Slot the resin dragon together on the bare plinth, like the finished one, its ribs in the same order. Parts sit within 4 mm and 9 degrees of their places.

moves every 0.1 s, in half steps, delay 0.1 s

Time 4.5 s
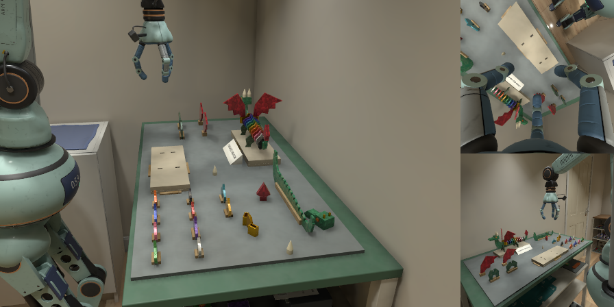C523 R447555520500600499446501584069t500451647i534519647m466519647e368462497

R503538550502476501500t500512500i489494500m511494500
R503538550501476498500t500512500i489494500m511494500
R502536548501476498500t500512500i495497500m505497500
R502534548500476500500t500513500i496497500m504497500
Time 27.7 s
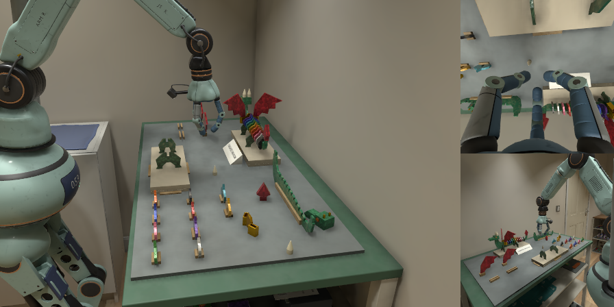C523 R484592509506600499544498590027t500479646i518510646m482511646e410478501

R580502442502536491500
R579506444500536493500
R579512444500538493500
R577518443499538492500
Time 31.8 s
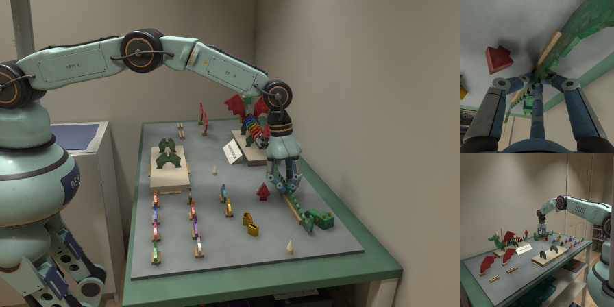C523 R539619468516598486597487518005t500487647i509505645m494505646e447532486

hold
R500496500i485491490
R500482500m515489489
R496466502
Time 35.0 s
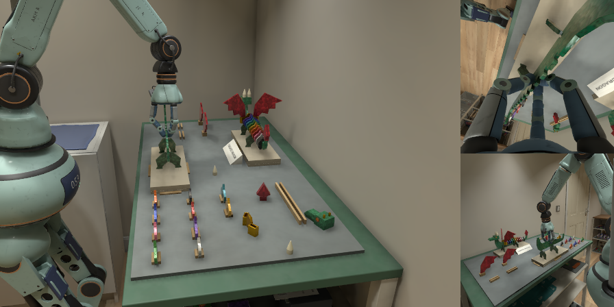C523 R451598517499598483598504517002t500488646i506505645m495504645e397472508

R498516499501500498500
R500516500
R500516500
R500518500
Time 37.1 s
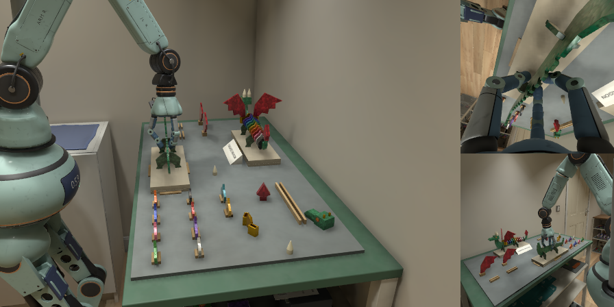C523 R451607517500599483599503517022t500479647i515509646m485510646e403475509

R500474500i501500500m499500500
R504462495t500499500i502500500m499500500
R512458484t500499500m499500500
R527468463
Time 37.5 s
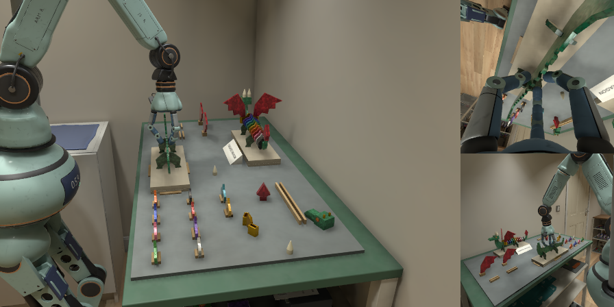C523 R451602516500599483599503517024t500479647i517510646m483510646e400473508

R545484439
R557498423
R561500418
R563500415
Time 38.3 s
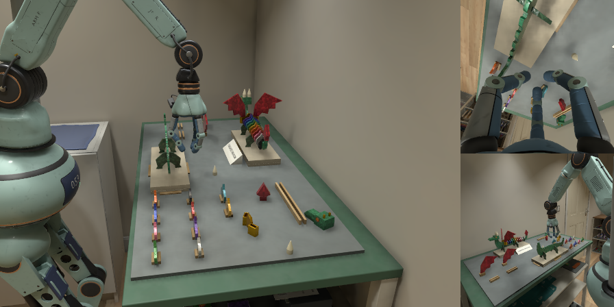C523 R473598486500599487598503519026t500479647i518510647m482510646e409477496

R561500413510488500500
R560504415510488500500
R560508415512490501500
R561514418510492500500
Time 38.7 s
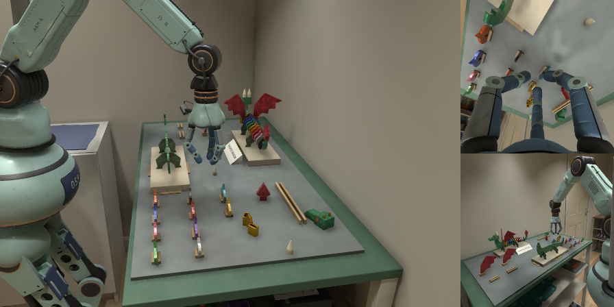C523 R486598468500600495596501527026t500479647i518510647m482510646e418484485

R561522418
R559530420501498498500
R557536423
R555538426
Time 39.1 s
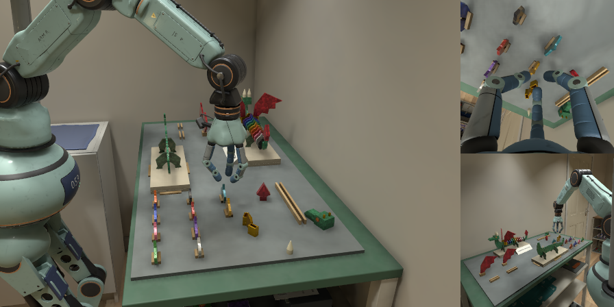C523 R499603450500600501595500531026t500479647i518510647m482510646e428498474

R550536432
R542532444
R528522461
R515512479
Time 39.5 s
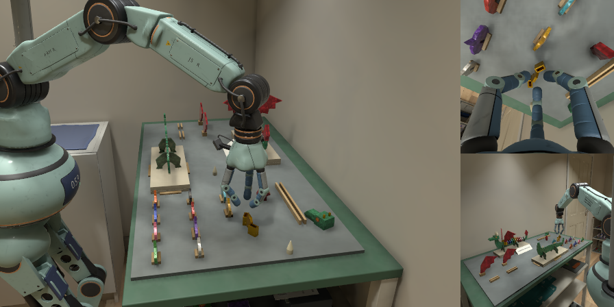C523 R510610436500600501595500531026t500479647i518510647m482510646e436515466

R506504492
hold
R500500500
hold
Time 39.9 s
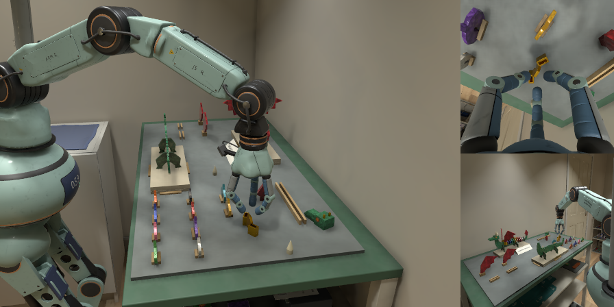C523 R512612433500600500595500531026t500479647i518510647m482510646e437518464

hold
R502514501
R500528503
R500534503
R502528501
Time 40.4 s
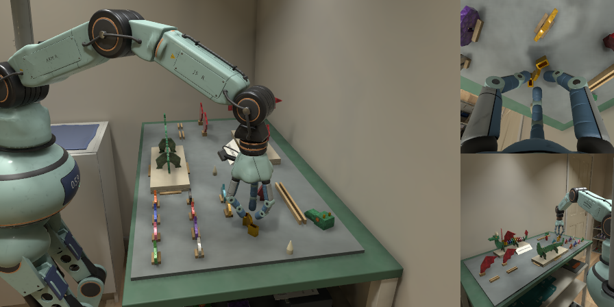C523 R512616433500600500595500531026t500479647i518510647m482510646e438520464

R500518500
hold
hold
Rt500505500i496498500m504498500
hold
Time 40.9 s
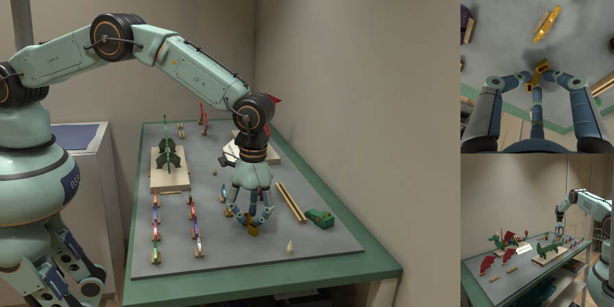C523 R512619433500600500595500531026t500479647i518510647m482510646e439522464

Rt500505500i496498500m504498500
Rt500505500i495498500m504497500
Rt500505500i496498500m504497500
Rt500505500i496497500m504497500
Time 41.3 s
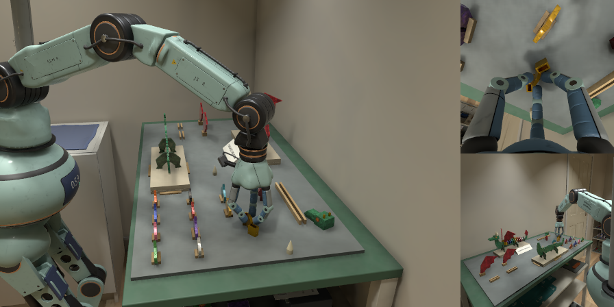C523 R512619433500600500595500531016t500485647i514508647m486508647e438522464

Ri495497500m505497500
Rt500503498i497498498m503498498
Rt500508495i491495494m509495494
Rt500513493i487491491m513491491
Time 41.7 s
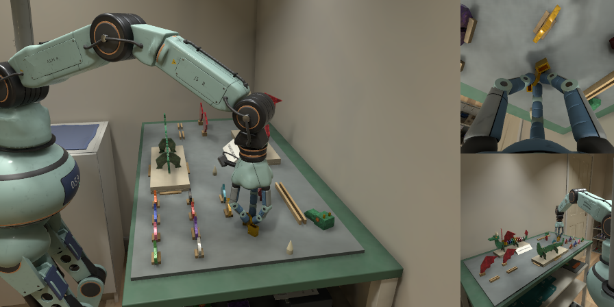C523 R512619433500600500595500531009t500487647i510507647m490506647e438522464

Rt500513493i488491491m513491491
Rt500513493i490491493m510491493
Ri491491493m509491493
R500492500i492491494m509490493
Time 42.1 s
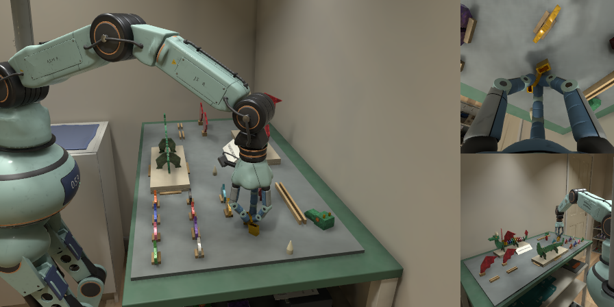C523 R512619433500600500595500531003t500489646i506506644m494506645e438522464

R500484500
R500482500
R500488500
R500492500i493490494m508489493
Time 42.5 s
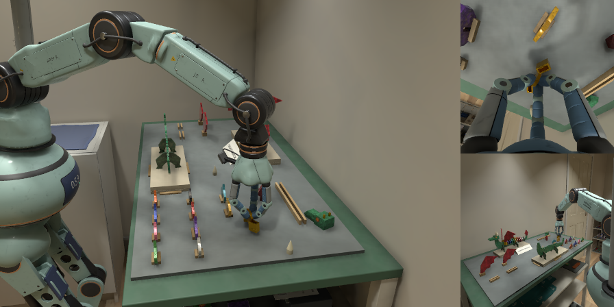C523 R512616433500600500595500531003t500489646i506506644m494505645e438520464

hold
hold
hold
R494488508502506501500
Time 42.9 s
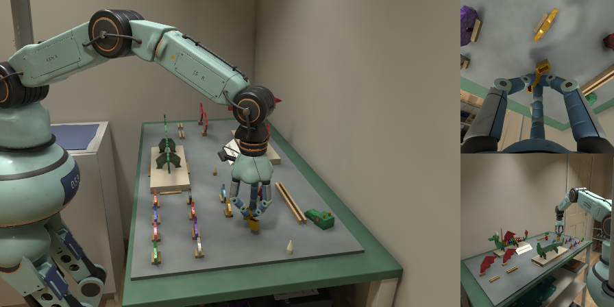C523 R512615433500600500595500531003t500489646i506505644m493505645e438520464

R487474521502512501500i494489495m507489494
R477458535499520502500
R467448548499528502500
R462440559500534500500
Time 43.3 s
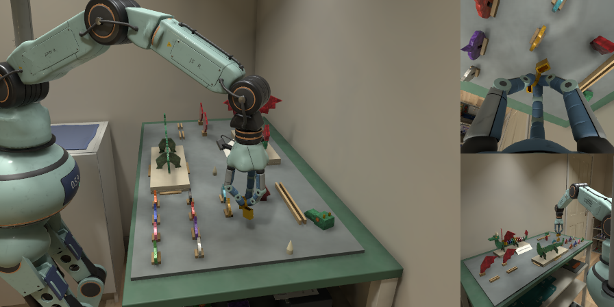C523 R508609439500600500598500520003t500488646i506505645m493505645e436513467

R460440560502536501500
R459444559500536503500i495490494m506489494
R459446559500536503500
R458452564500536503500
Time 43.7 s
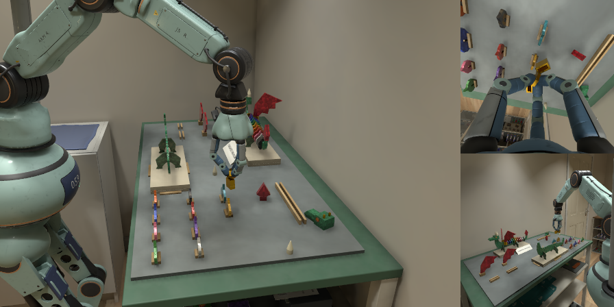C523 R500596452499600500600501493003t500488646i506505645m493505645e427497475

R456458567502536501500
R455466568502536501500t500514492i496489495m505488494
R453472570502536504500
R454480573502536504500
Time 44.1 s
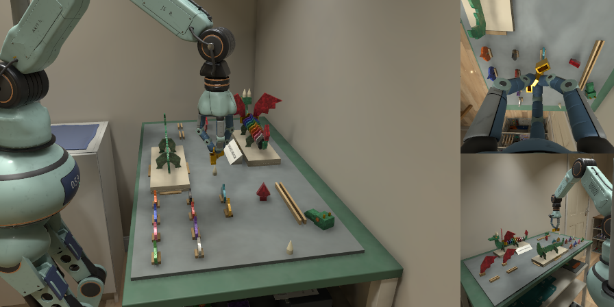C523 R490588466499600500594501466003t500488646i507504644m494504644e418485483

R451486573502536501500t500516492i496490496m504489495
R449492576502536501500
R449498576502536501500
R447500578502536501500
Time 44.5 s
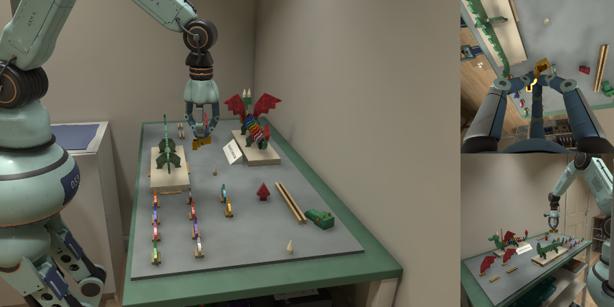C523 R479585483498600501581502442003t500487647i506504644m493504644e408477490

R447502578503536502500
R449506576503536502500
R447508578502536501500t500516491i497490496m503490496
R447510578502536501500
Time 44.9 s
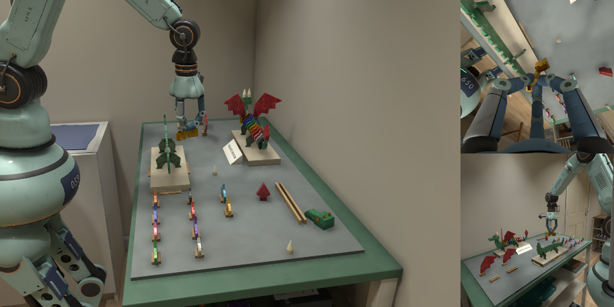C523 R468586500498600503563503422003t500487647i506504644m493504644e400472496

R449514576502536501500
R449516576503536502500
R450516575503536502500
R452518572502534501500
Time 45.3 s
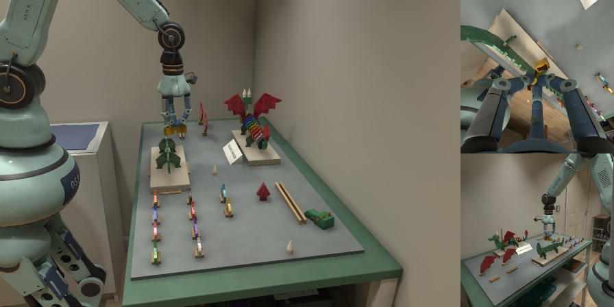C523 R456589517498600504540504408003t500487647i506504644m493504644e394469501

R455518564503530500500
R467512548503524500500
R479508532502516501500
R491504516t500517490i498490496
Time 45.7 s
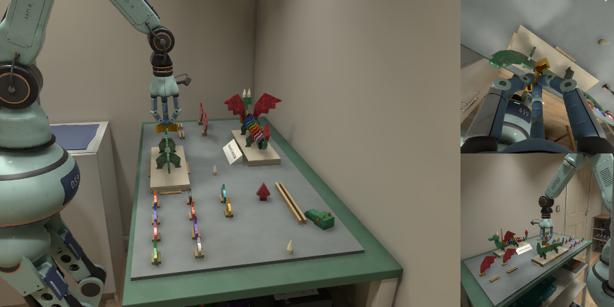C523 R448592529499600505520505402003t500487647i506504644m493504644e391468505

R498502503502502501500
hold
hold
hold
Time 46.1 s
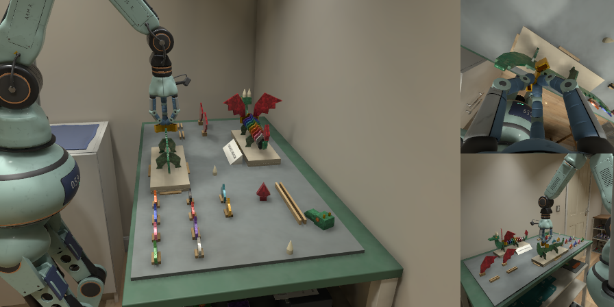C523 R447593530499600505518505402003t500487646i507504644m493504644e391468505

R498504499501500496500
R497508498500500493500
R497512498
R500516497
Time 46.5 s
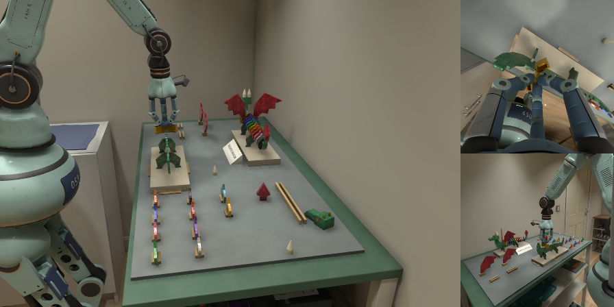C523 R447594530502600505518505402003t500487646i507504644m493504644e390468505

R501520498
R500522500
R500520500
R500518500
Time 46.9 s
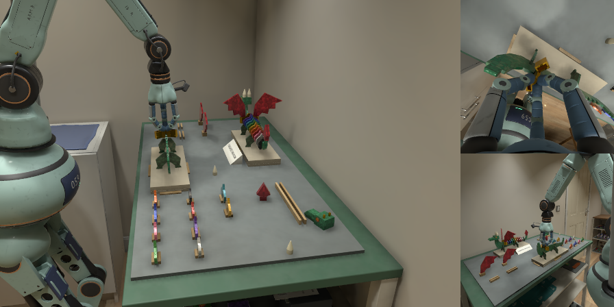C523 R447598529502600505518505402003t500487646i507504644m493504644e393469506

R500512500
hold
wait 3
Rt500509496i499495499m502495499
Rt500500501i499500500m501500500
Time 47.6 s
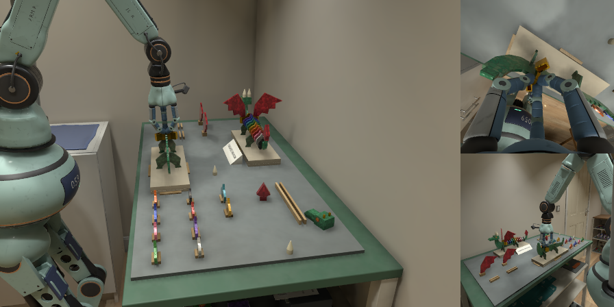C523 R447600529502600505518505402003t500487646i507504644m494504644e394470507

Rt500498500i502501500m498501500
Rt500496500i504502500m496502500
Rt500494499i508504500m492504500
Rt500493499i510505501m490505501
